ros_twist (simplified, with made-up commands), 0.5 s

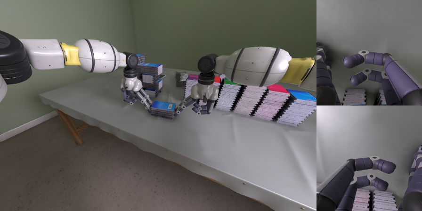R 780 -204 27, -1 -7 -100, 17 98 -7, 90, tips 29 40 152, 29 156 212, -29 157 212, -29 34 156. L 867 286 23, 1 7 -100, 17 98 7, 86, tips 29 -40 152, 29 -152 216, -29 -151 216, -29 -34 156. Camera 181 10 474, 84 9 -53, 11 -99 0

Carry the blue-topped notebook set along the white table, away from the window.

right_twist: {linear: {x: -0.001, y: -0.008, z: -0.003}, angular: {x: -0.01, y: 0.01, z: 0.00}}
right_gripper: {position: 0.084}
right_thumb: {thumb_x: 0.000, thumb_y: 0.000, thumb_z: 0.000}
right_index: {index_x: 0.000, index_y: -0.013, index_z: 0.011}
right_middle: {middle_x: 0.000, middle_y: -0.016, middle_z: 0.012}
right_ring: {ring_x: 0.000, ring_y: 0.000, ring_z: 0.000}
left_twist: {linear: {x: 0.002, y: 0.007, z: -0.001}, angular: {x: 0.01, y: 0.01, z: 0.00}}
left_gripper: {position: 0.083}
left_thumb: {thumb_x: 0.000, thumb_y: 0.000, thumb_z: 0.000}
left_index: {index_x: 0.000, index_y: 0.006, index_z: 0.002}
left_middle: {middle_x: 0.000, middle_y: 0.006, middle_z: 0.003}
left_ring: {ring_x: 0.000, ring_y: 0.000, ring_z: 0.000}
